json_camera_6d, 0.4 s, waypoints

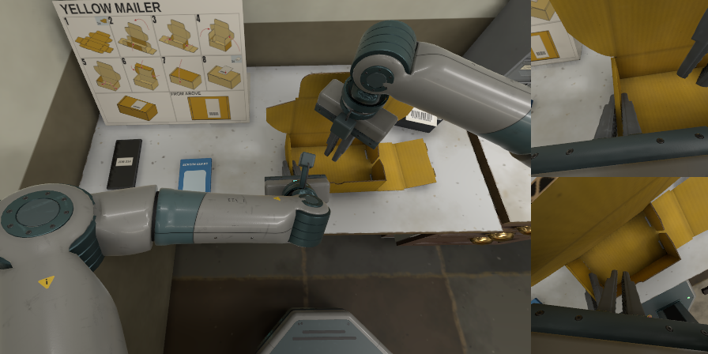R 153 -55 580, -1 39 92, 76 60 -25, 10. L 61 -28 666, -2 -38 92, 100 -4 0, 9. Base. Camera 636, -1 -38 -92
{"right": {"position": [0.153, -0.055, 0.580], "rotation": [0.650, -0.697, 0.301, 0.760, 0.601, -0.247], "gripper": 0.010}, "left": {"position": [0.061, -0.028, 0.666], "rotation": [-0.039, -0.922, -0.384, 0.999, -0.042, 0.000], "gripper": 0.009}, "base": [0.000, 0.000, 0.000]}

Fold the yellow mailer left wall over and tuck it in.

{"right": {"position": [0.109, -0.061, 0.585], "rotation": [0.343, -0.852, 0.396, 0.937, 0.343, -0.074], "gripper": 0.000}, "left": {"position": [0.061, -0.028, 0.666], "rotation": [-0.038, -0.923, -0.382, 0.999, -0.042, 0.000], "gripper": 0.005}, "base": [0.000, 0.000, 0.000]}
